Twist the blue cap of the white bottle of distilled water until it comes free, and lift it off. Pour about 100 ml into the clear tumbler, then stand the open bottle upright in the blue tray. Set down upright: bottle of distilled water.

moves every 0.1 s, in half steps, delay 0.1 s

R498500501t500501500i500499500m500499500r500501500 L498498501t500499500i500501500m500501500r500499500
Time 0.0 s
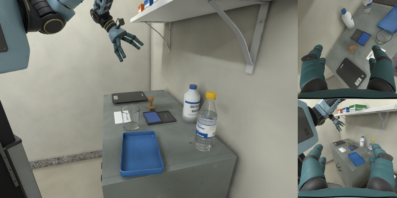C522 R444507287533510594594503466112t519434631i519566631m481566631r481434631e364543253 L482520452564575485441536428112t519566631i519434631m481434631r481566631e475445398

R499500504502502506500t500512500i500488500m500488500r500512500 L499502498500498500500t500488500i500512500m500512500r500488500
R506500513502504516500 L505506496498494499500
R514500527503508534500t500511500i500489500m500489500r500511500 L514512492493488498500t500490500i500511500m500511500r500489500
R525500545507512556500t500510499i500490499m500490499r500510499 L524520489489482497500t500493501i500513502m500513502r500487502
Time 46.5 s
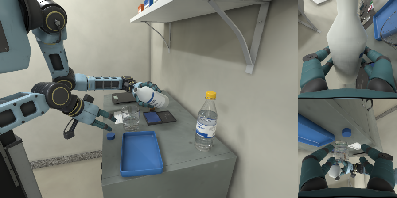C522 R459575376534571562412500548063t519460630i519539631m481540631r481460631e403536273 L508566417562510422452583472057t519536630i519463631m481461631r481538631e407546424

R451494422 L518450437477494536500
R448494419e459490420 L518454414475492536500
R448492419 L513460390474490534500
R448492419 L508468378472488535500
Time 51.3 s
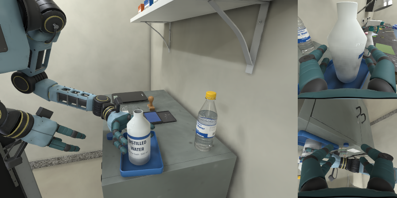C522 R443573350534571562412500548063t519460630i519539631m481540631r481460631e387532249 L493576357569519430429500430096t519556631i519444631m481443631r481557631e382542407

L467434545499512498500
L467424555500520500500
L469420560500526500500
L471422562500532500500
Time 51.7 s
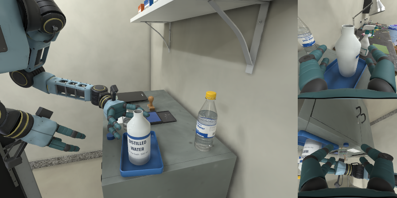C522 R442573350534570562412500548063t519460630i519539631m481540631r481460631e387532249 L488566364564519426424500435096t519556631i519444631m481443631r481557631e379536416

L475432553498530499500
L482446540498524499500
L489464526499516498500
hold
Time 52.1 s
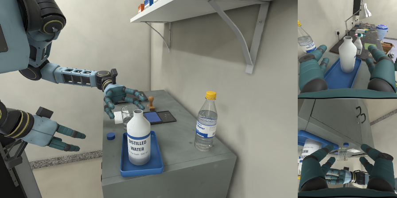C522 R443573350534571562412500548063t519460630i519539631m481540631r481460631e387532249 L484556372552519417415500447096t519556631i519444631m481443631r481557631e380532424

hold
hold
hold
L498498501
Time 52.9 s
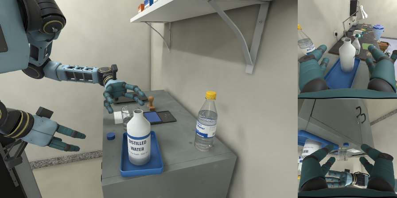C522 R443573350534571562412500548063t519460630i519539631m481540631r481460631e387532249 L484554373550519416414500449096t519556631i519444631m481443631r481557631e381532425

hold
hold
hold
hold
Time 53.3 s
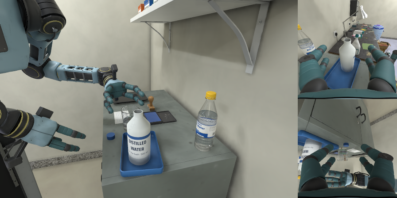C522 R443573350534571562412500548063t519460630i519539631m481540631r481460631e387532249 L484554373550519416414500449096t519556631i519444631m481443631r481557631e380532425

hold
hold
hold
hold
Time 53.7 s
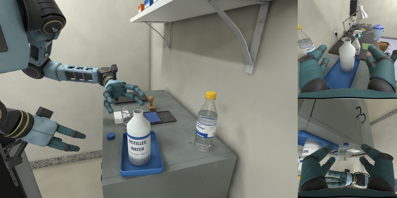C522 R443573350534571562412500548063t519460630i519539631m481540631r481460631e387532249 L484554373550519416414500449096t519556631i519444631m481443631r481557631e380532425

hold
hold
hold
hold
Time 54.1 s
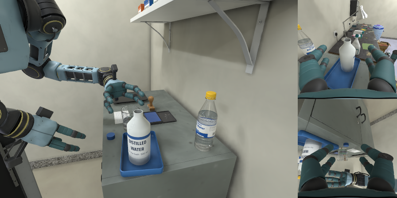C522 R443573350534571562412500548063t519460630i519539631m481540631r481460631e387532249 L484554373550519416414500449096t519556631i519444631m481443631r481557631e380532425

done
